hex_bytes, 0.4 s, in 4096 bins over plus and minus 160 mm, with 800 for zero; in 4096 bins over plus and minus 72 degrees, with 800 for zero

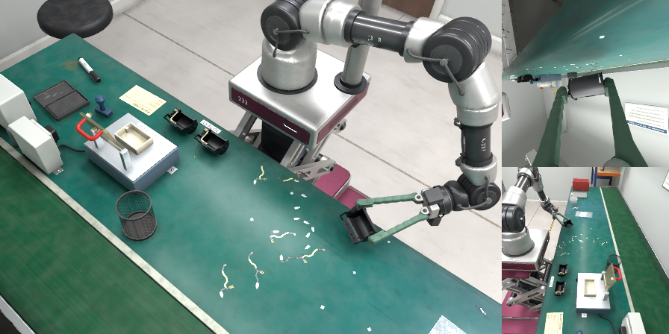R 293 913 575, -95 26 -18, 21 11 -97, 76. Camera 982, 2 78 63, 100 -2 0

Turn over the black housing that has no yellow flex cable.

9688718227F57ED86152A
